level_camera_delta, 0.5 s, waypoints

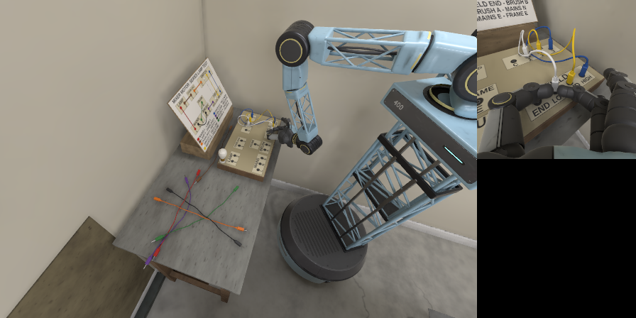R 248 868 896, -52 42 74, 82 1 57, 5, tips 0 -17 157, 30 95 176, 0 11 160, -30 95 176. Base. Camera 1732, 5 79 61, 100 -6 0

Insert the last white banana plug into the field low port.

R496480505499500495502t500498500i500500500m500501500r500499500 B499500500
